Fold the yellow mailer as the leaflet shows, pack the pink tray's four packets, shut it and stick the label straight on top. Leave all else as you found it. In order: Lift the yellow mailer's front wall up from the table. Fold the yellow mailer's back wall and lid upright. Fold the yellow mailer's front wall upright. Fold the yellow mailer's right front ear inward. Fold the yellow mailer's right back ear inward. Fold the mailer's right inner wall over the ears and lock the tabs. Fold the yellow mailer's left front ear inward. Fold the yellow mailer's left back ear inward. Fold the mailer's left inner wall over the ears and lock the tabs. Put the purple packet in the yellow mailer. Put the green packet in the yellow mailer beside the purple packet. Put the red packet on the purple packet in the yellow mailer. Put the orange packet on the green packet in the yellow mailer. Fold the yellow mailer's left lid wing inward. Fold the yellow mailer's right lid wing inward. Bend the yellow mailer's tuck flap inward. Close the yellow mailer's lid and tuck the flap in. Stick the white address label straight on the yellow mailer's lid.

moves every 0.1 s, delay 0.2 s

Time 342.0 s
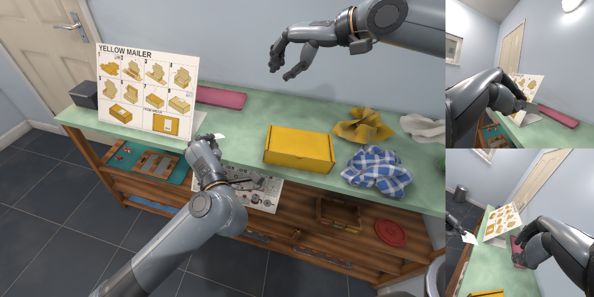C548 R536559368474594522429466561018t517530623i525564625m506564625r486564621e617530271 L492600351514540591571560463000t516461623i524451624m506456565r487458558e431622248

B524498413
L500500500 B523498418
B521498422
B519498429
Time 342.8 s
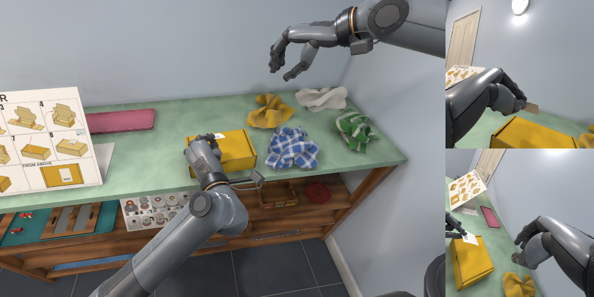C548 R536559368474594522429466561018t517530623i525564625m506564625r486564621e615530272 L492600351514540591571560463000t516461623i524451624m506456565r487458558e430622246

B506499481
R499499499
R498499499 L498499499
hold
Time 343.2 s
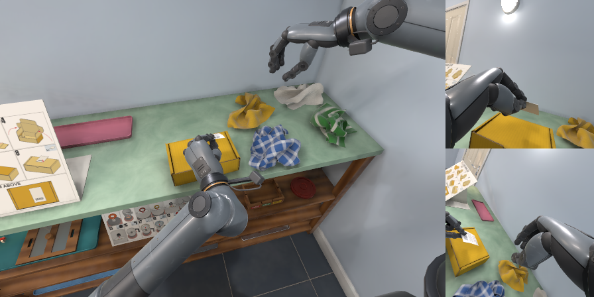C548 R536559368474594522429466561018t517530623i525564625m506564625r486564621e616530271 L492600351514540591571560463000t516461623i524451624m506456565r487458558e430622248

L499500500
hold
hold
hold
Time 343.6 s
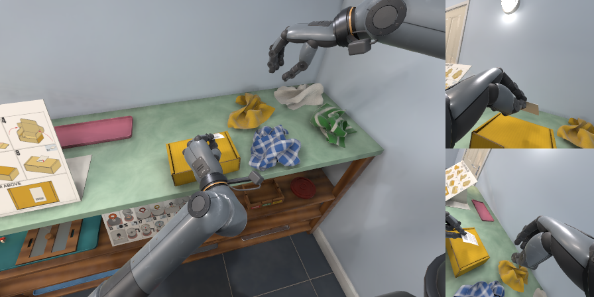C548 R535559368474594522429466561018t517530623i525564625m506564625r486564621e617530271 L492600351514540591571560463000t516461623i524451624m506456565r487458558e431622248

hold
R487518504502493496500 L496517513508496501500 B500500500
R476538509505486492500 L494533524515493502500
R471548514506483490500 L495532521511495502500t504492498r500500501
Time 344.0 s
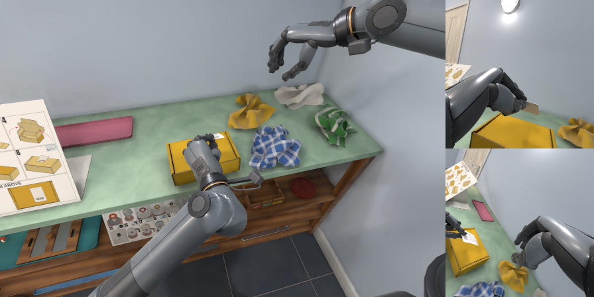C547 R534561369475594522425467558018t517530623i525564625m506564625r486564621e616531274 L491603353511536593571562467000t516461623i524451624m506456565r487458558e431622249

R471547514506482490500 L498520511
R470544510506482491500 L499509501
R470543508506483491500e480524532 Lt503493498
R471544509506483490500 Le498499502
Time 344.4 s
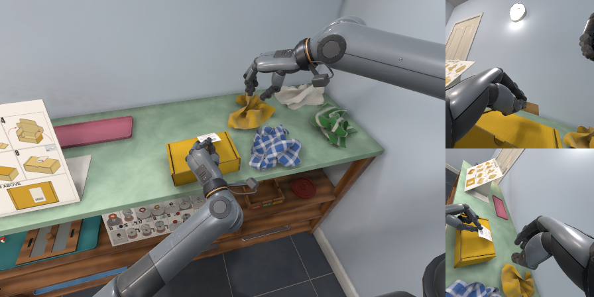C548 R521582374483596524409475533018t517530623i525564625m506564625r486564621e610543289 L490612358507527596572566476000t516461624i524451625m506456565r487458559e433622250

R471545511506483490500
R471545512506483491500
R473543510506484491500 L500501501
R483525506504490494500
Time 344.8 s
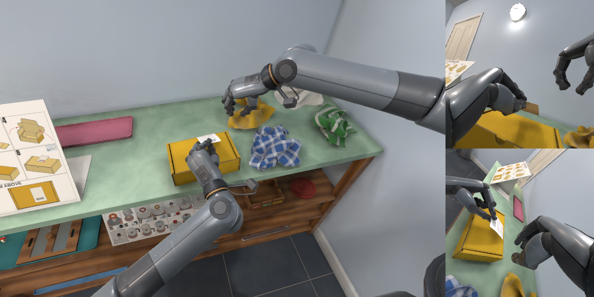C548 R511599379490596528402486511018t517530623i525564625m506564625r486564621e602550300 L490612358507527596571566476000t516461624i524451625m506456565r487458559e432622251

R494508501
hold
hold
hold
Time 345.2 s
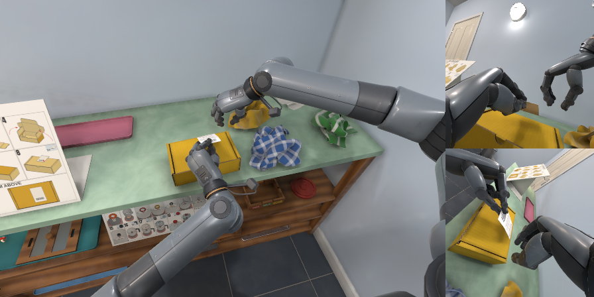C548 R505608382493595531400494498018t517530623i525564625m506564625r486564621e594557307 L490612359507527596572566476000t516461624i524451625m506456565r487458559e433622251

hold
R477508496 L498506504501499502500
R457516491 L497513508501499503500
R454517490 L497515507
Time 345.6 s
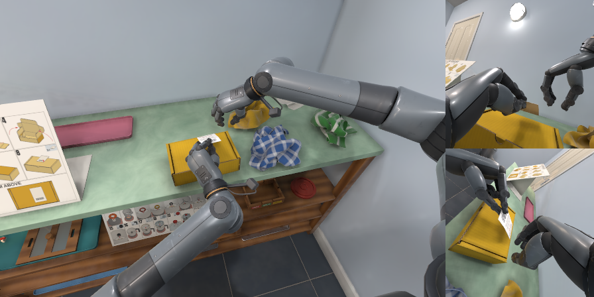C548 R504608382493595531400493499018t517530623i525564625m506564625r486564621e594557306 L489612359507527596571566476000t516461624i524451625m506456565r487458559e433622251

R464514492 L498513504500500501500
R480517493 L500507500
R495520493e498506500 L501502499
R503518493500501501500
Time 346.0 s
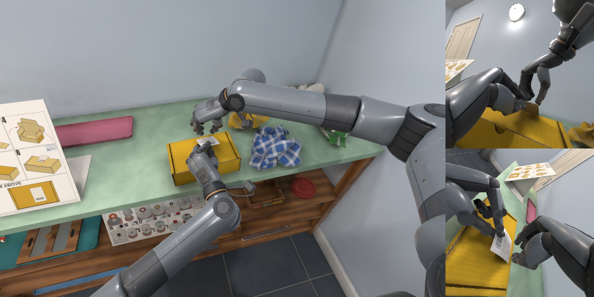C548 R487615378494595530400494498018t517530623i525564625m506564625r486564621e585561312 L489618361505526596570568478000t516461624i524451625m506456565r487458559e434621252

R503513493
R502512494
R501510496
R501509497 Lt504491497
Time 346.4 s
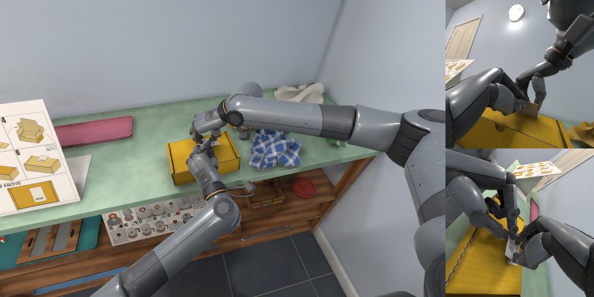C548 R487622376493595531400493499018t517529623i525564625m506564625r486564621e585564311 L488618361505527596569568477000t516461624i524451624m506456565r487458559e433621252

Lt504490496i499507497r500500499
Lt504488496i499509497m500499499
Rt502500501 Lt504487496i499510496r500499498
Rt503500501 L500500500t504486495i499512495m500500498
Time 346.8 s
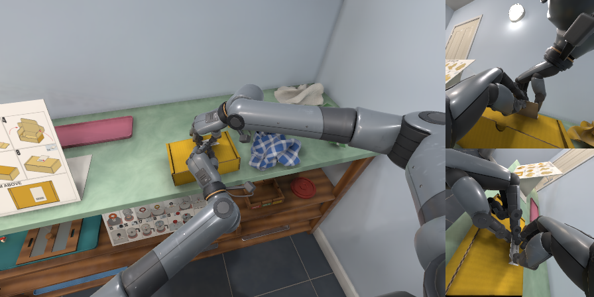C548 R487623375493595532400492499018t515529623i525564624m506564625r486564621e586564311 L488619362505527596569568477000t516461623i524451625m506456565r487458558e433621252

Lm500500499
Li499510496
hold
Rt504500501 Lt504489496i499509496
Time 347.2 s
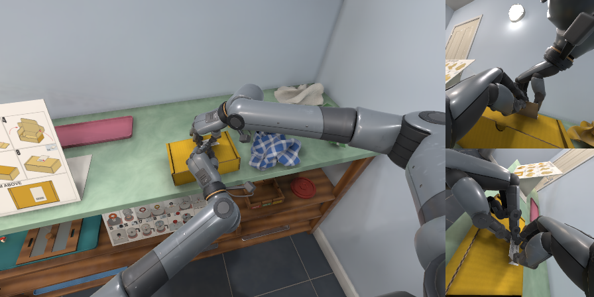C547 R487622375493595532400493499018t515530624i525564624m506564625r486564621e586564311 L489619362505527596569568477000t516461623i524452624m506455564r486457557e433621253

Ri500500501 Lt502495499i500504499
Rt504500500 Lt500501500i500499500
R501510499t505499500 Li500498501
Ri500501500 L500501501t500501499i500497501
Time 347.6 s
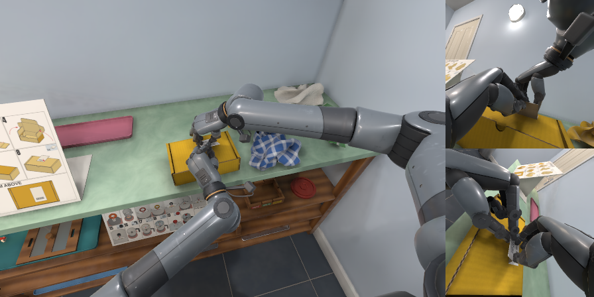C547 R487622375493595532400493499017t515530624i525563625m506564625r486564621e586564311 L489618362505526596569568478000t515462624i524452624m506455564r486457557e433621253

Rt505500500 Lt501501500i500496501
Lt501504500i501494501m500500501r500500501
Lt502511500i502484500m500501505r500501504
Ri500501500 Lt503512500i502483500m500502507r500503506
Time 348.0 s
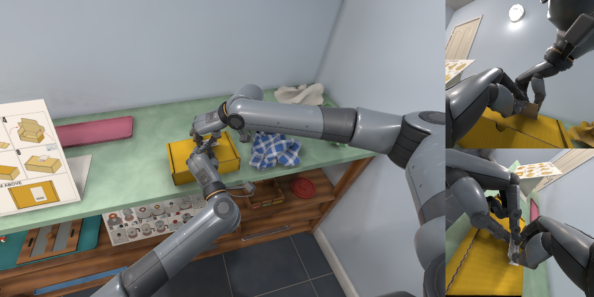C547 R487622376493595532400492499017t516530624i525563625m506564625r486564621e586564311 L488618362505526596569568478000t515464623i524451624m506455564r486457557e433621253

Lt503512500i501490499m500501507r500502507
Lt502509501i500498500m500500506r500501505
Rt504500500i500502501 Lt502507501r500500504
Ri500503501
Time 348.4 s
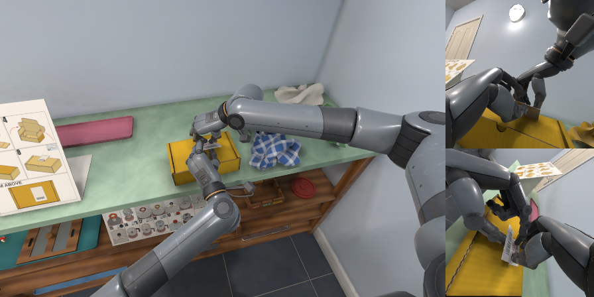C547 R487622376492595532400492499017t517529624i525563624m506564625r486564621e586564311 L488618362505526596569568478010t517473623i525436625m506457572r487460564e433621253

Lm500500501
Rt503500500 Lt501504501
Ri500504501 Lt501503501
Rt502500500 Lt501502501
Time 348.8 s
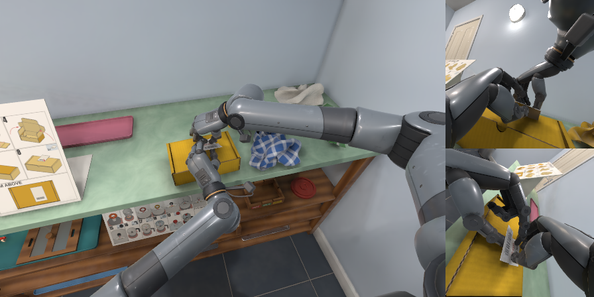C547 R487622376492595532400492499017t518530623i525563624m506564625r486564621e586564311 L488618362505526596569568478011t517475623i525438625m506457574r487460566e433621253

R501510500
Lt501502501
Rt501500501 Lt501502501
Ri500504502 Lt501501501
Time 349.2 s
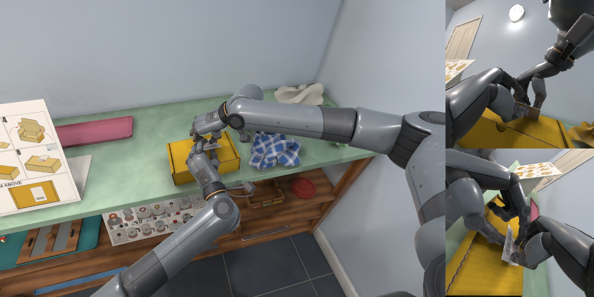C547 R487622376492595531400492499017t518530623i525563624m506564625r486564621e586564311 L488618362505526596569568478010t517474624i525438625m506457575r487460566e433621253

Rt501499501
Ri500504501
Rt500498500 L500501502t500501500
Ri500505501 L499500501
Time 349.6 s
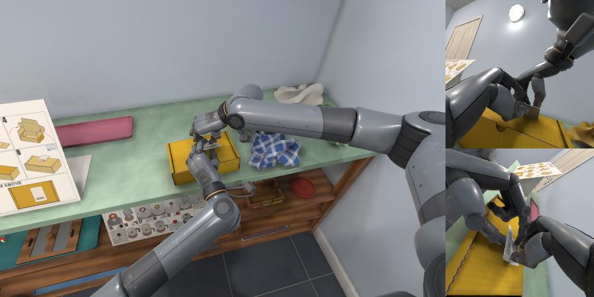C547 R487622376492595531400492499016t518531624i525563625m506564625r486564621e586564312 L488618362505526596569568478009t517473624i525438625m506457575r487460566e433621253

L497500500t499497500
Lt499495500
L497501501
Rt499498501i500505501 L497501501
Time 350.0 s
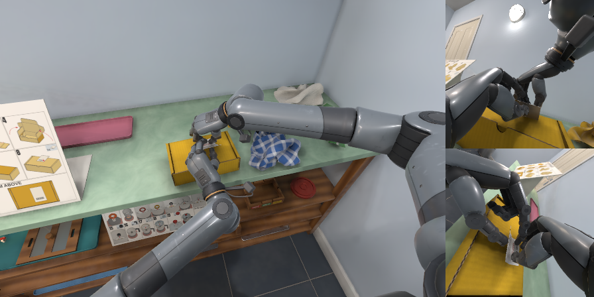C547 R487622375492595531400492499017t518530623i525563625m506564625r486564621e586564311 L488618361505526596569568478008t517472624i525438625m506457575r487460566e433621252

hold
Rt499497501i501506501
hold
hold
hold
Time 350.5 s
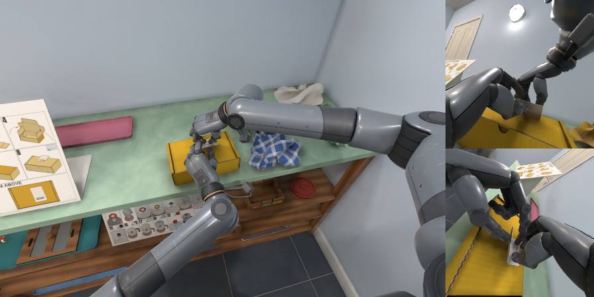C547 R487622375493595531400492499017t517531624i525564625m506564625r486564621e586564312 L487618361505526596569568478006t517469624i525438625m506457575r487460566e432621252

hold
Rt499496501i500503501 L499502503
Ri500501501
Rt500496500 L500502503
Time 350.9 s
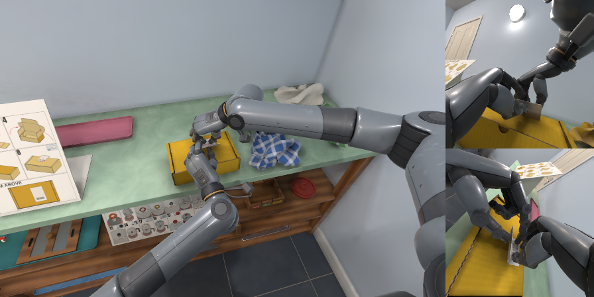C547 R487622375493595531400493499018t516531624i525566625m506564625r486564621e586564312 L487618361505526596569568478006t517469624i525438625m506457575r487460566e432621252

Rt500496500i500501500
L500501502
hold
R502510501500502499500i500501500
R501510501500504499500
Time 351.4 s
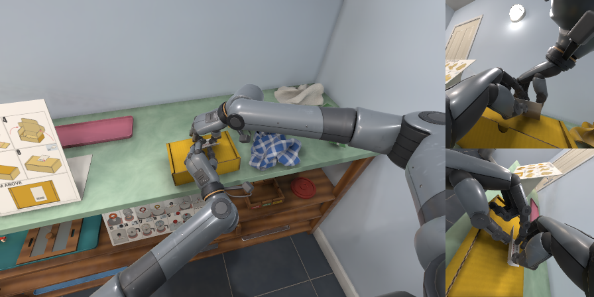C547 R487622375492595531400492499019t516529623i525565625m506564625r486564621e586565311 L487618362505526596569568478006t517469624i525438625m506457575r487460566e432621252

R502509501499506499500t501496501
R502509501499506499500t502502500i500499500m500499499
R502509501499505499500t502507499i500496499m500498499
Rt502509498i500495499m500497499
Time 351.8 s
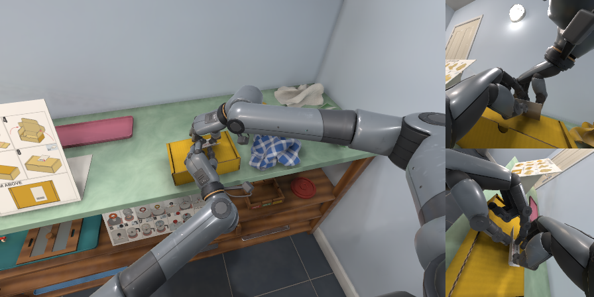C547 R487623375494595532400492505019t515529623i525565624m506564625r486564621e586565311 L487618362505526596569568478006t517469624i525438625m506457575r487460566e433621252

hold
Rt501503500m500499500
Rt500493502i500501501m500503501 Lt500497500i500502500
Rm500503501 Lt500493500i499505500
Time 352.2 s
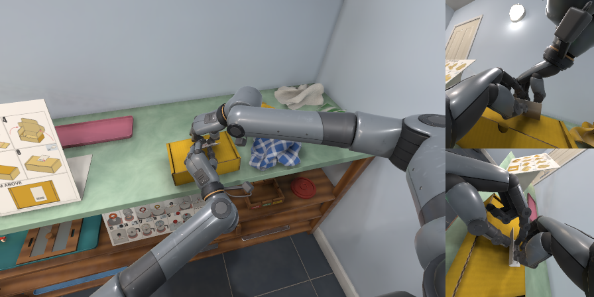C547 R487623375495595532401492508009t517536622i525563624m506561624r486564621e586565311 L487618361505526596570568478006t517469624i525438625m506457575r487460566e433621252

Ri500502501 L502501502i499505500
Rt500494501 Lt500493500i499506500
L502501502t500493500i499506500
Rt500494501 L502501502t500495499i499506499
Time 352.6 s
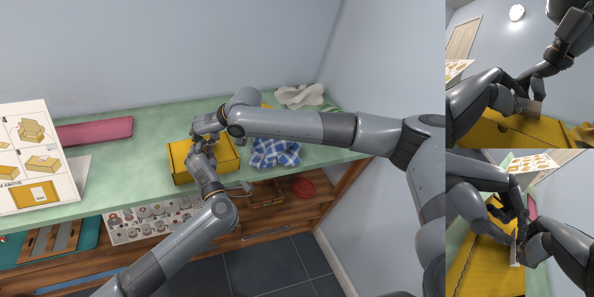C547 R487623375495595532401492508014t517533623i525563624m506564625r486564621e586565311 L488618362505526596569568478000t517463624i524442625m506457575r487460566e433621253

Ri500502501 L502501503t500494498i499506498
Lt501490496i499510496m500500498r500500498
Rt500494502 L501500502t502486495i499513494m500500497r500500497
Lt503486495i499513494m500500497
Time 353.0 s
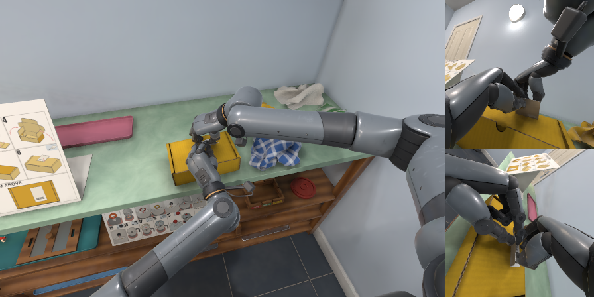C547 R487623375495595532401492508016t516531623i525563625m506564625r486564621e587565311 L488618362505526596569568478000t516459624i524447625m506457574r487460566e434621253

Lm500500497r500500497
Rt501494501 Lt504486495m500500497r500500497
Lt504487496i499510496m500500497
Lt503491497i499507497m500500497r500500497
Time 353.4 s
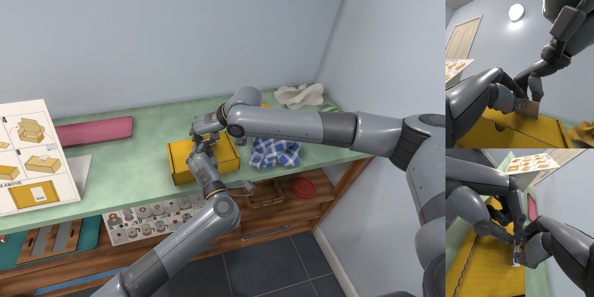C547 R487622375495595532401492508016t516531624i525564625m506564625r486564621e586565311 L488618362505527596570568478000t515458623i524449624m506456571r487460563e434621253

Lt503494498i500504498m500500497
Rt501494501i500503500 Lm500500497r500499498
Lm500499498
Rt501493501 Lr500499499
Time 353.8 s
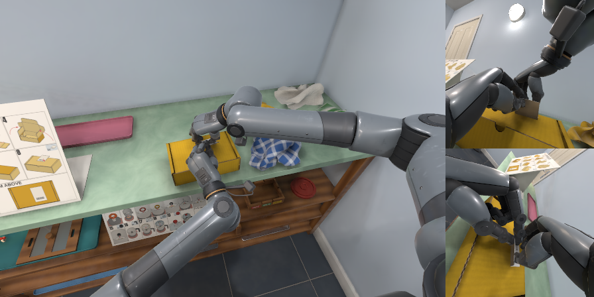C547 R487622375495595532401492508017t516530623i525563625m506564625r486564621e586565311 L488618362505526596570568478000t515458623i524448624m506456567r487460560e434621253

L501500500
hold
hold
R503509501499501500500 L500500500500502500500
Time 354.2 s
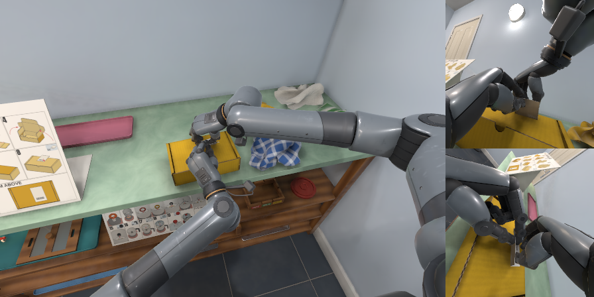C547 R487623375496595532401493508017t516530623i525564624m506564625r486564621e586565311 L489618362505527596570568478000t515458623i524447624m506455565r487458558e434621253

R503508501499502500500 L499500500500504500500
R502508501499503499500t502492502i500502501 L498500500500504500500
R502507501 L497500500500504500500t503494498i499506498m500500501
R503507500500502500500i500502501 L497500500500505500500t503492498i499507498
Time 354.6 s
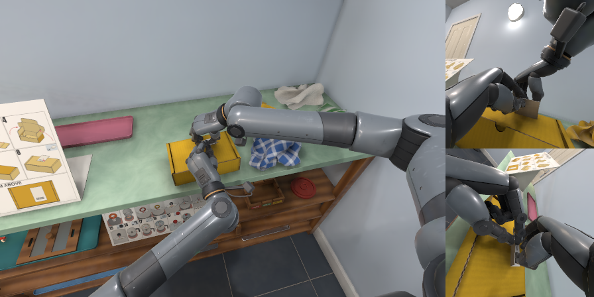C547 R487622375496595532401492510017t517530623i525564624m506564625r486564621e586566311 L488618362509527596569568475000t516458623i524447624m506455565r487458558e431621252

R503507500500503500500 L497500500500505500500t503491497i499508497m500500499r500499499
L498500500t503490497i499510497
Lt504488496i499510496
Lt504486495i499511495m500500499r500500499
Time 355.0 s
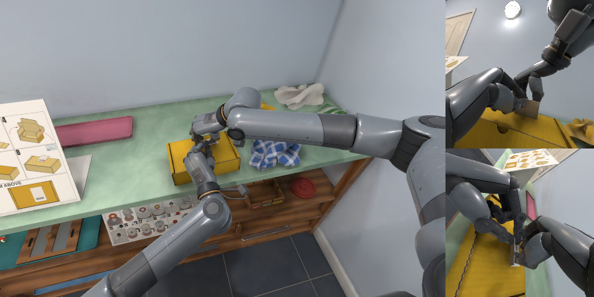C547 R487622375497595532401492513018t517530624i525565625m506564625r486564621e587566310 L488618362514527595567568471000t516458624i524448625m506455566r487458558e428621251

Rt500493502i500500501 Lt503490497i499507497
Ri500500501 Lt503493498i499504498
Ri500499500 L499500500500501500500t503492498i499506498r500500501
R502507500499501499500t500493501i500500499 L498500501t503493498i499505498m500500501
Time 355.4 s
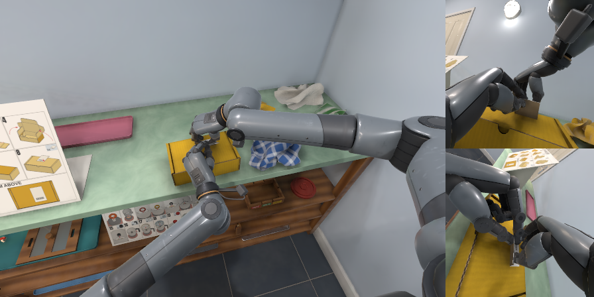C547 R487622375497595532401492514018t517530624i525565625m506564625r486564621e587566310 L488618362515527595567568470000t516458624i524448624m506455564r486457557e428621251

L498500501500502500500t503492497i499506497
L498500500500502500500t503490497i499508497
R503507501499501500500 L499500500500502500500t503492497i499506497
L499500500500502500500t503490497i499508497m500500499r500500499
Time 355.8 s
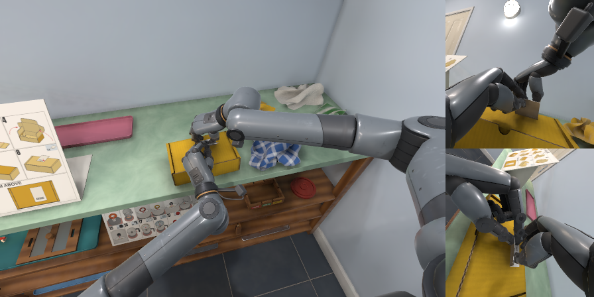C547 R487622375498595532401493514018t517529624i525564625m506564625r486564621e587566310 L487618362517527595566568469000t516458624i524448625m506455565r486457558e426621251

Rt501493500i500499500 L499500500t503489496i499509496
R502507501 Lt503488496i499510496
Lt504486495i499511495
Rt500494501 Li499512495
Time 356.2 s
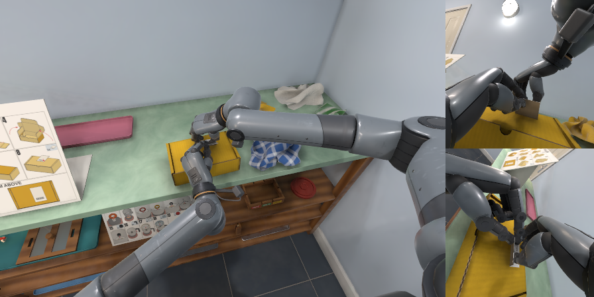C548 R487622375498595532401493515019t517529624i525564625m506564625r486564621e587566310 L487618362519527594565568467000t516458624i524448624m506455564r486457557e425620251

Rt500495501 Lt503489496i499509496
R503508500 Lt501496499i500503499
R502509500t500496501 Lt500501500i500499500
R502510501i500501500 L499500500t500502500i500498500
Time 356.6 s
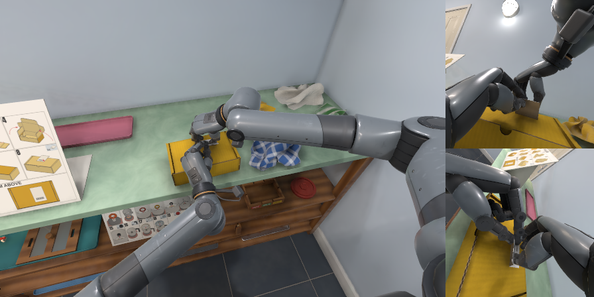C548 R487622375498595532401492515019t517528623i525563625m506564625r486564621e587566310 L487618362519527594566568467000t516458623i524448624m506455564r486457557e425620251

L498500500t500502500i500498500
Rt500497502 L497501500t500502500i500497500
L496502501500500500500t501505499i501494500m500500502r500501502
L496502501t501508499i501493500m500501506r500501505
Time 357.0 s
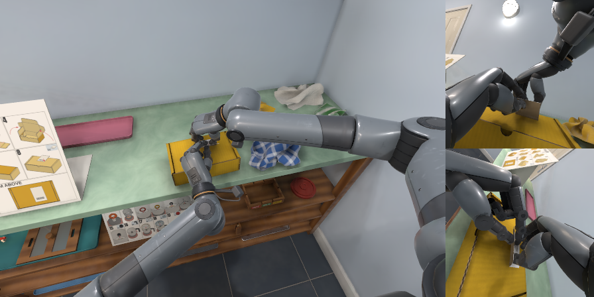C547 R487623375498595532401492515019t517528623i525564625m506564625r486564621e586567311 L487618362519527595566568468000t515461624i524446624m506455564r486457557e424620251

Rt501497501 L496501501t501508499m500501507r500501505
R502510502 Lt501506499m500501507r500501506
Lm500500505r500501505
Li500499500r500501504
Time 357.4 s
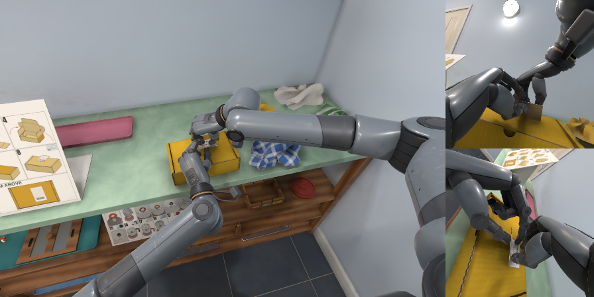C547 R487622375498595532401493515018t516529624i525564625m506564625r486564621e586567311 L485618361519526595566568468007t517471623i525439624m506457570r487459561e423620250

Rt501497500 Lt501499500m500499502
Lt501498500
L501501500
L502501499t501497500
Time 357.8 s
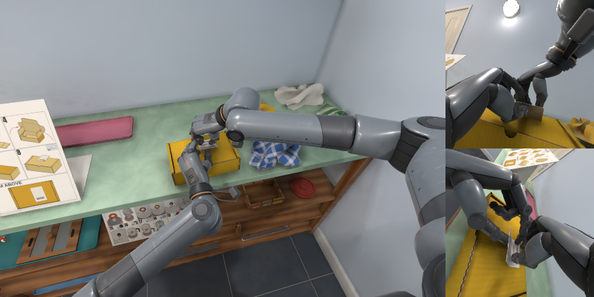C547 R487622375498595532401493515018t516529624i525564625m506564625r486564621e586566311 L485618361519526595566568468009t517473623i525438624m506456574r487460566e423620250

Ri500499500 L503501498
Rt502498501 L504500498t501497500
Lt501496500
Ri500500501
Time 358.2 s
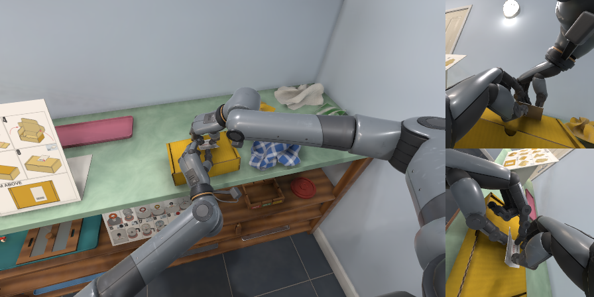C547 R487622375498595532401493515019t516528624i525564624m506564625r486564621e587567310 L486618361519527595566568468008t516472623i525438624m506456575r487460566e424620249

Rt502499501 Lt501496500
Rt502499500i500501500
Rt502500500 Lt502497500
hold
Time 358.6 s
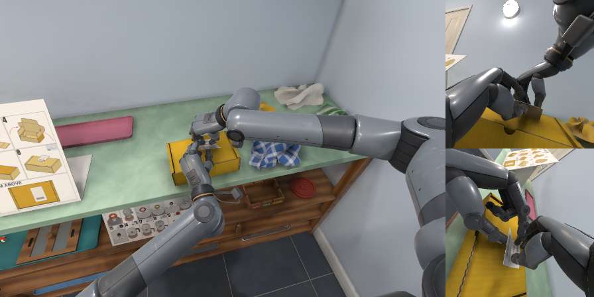C547 R487622375497595532401492515019t516528624i525563625m506564625r486564621e587567310 L486618360519526595566568468006t516470624i525438624m506456575r487460566e424621250

Rt502500500
Rt502500500
R502510501500499499500 L499502501t499501500
R502509501500497500500 L500502501500499500500t499502500
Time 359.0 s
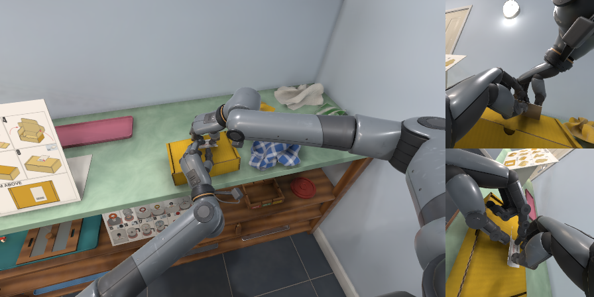C547 R487622375498595532401493515018t517529623i525564625m506564625r486564621e587567311 L486618360519526595566568468004t518467624i525438624m506456575r487460566e424621249

R502509501499496500500 L501501501500498500500
R501509501499495500500
R501509501499495499500 L501501502500499500500
R501509502499495500500 L500501502500498500500
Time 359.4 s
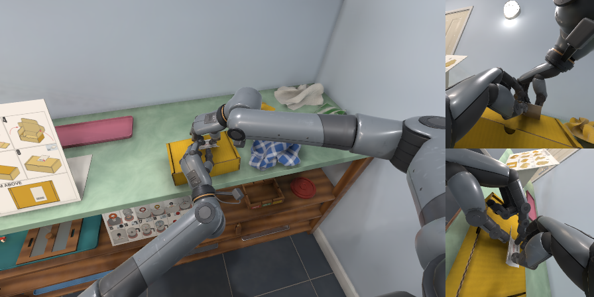C547 R487622375497595532401492512018t517530623i525565625m506564625r486564621e587566311 L486618360518526595566568469005t517469624i525438624m506456575r487460566e425621249

R501509502499497500500i500499500 L500501502
hold
Rt500499501
hold
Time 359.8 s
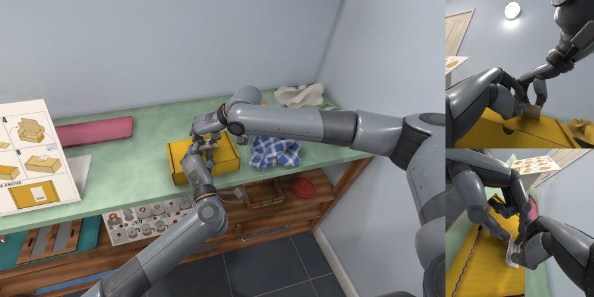C547 R487622375495595532400493506018t518530623i525564625m506564625r486564621e586565311 L487618360516526595567568470006t517469624i525438624m506456575r487460566e426621250

Rt499499501
hold
hold
L499503503
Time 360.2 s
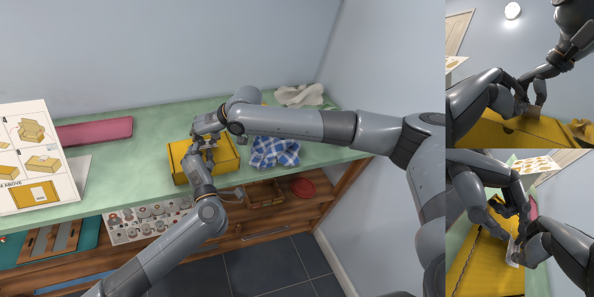C547 R487622375495595532400493506017t517530624i525564625m506564625r486564621e586565311 L487618360516526595567568470006t517469624i525438624m506456575r487460566e426621250

hold
hold
hold
R501510502499497500500t499498501
